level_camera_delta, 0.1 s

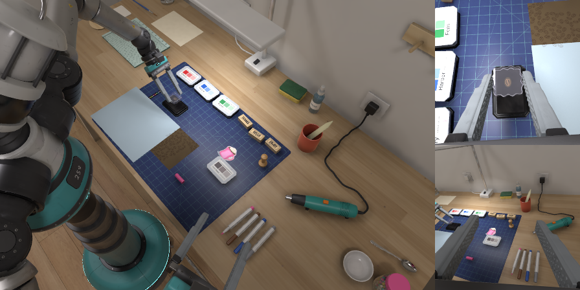R 11 559 152, 41 34 85, 83 26 -50, 80. L -163 905 763, 44 78 -45, -71 -1 -71, 42. Camera 975, 0 86 52, 100 0 0

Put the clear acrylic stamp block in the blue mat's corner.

R500500500 L505487478500502500490
